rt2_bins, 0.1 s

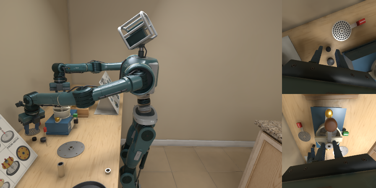R 521 108 182, -4 17 -98, -97 -25 0, 24. L 633 258 70, 22 -15 -96, -56 -83 0, 42. Base. Camera 138 1088 606, -11 -94 -33, -99 9 8

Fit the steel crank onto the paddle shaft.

0 128 128 125 128 128 128 254 128 128 128 128 128 128 159 128 128 128
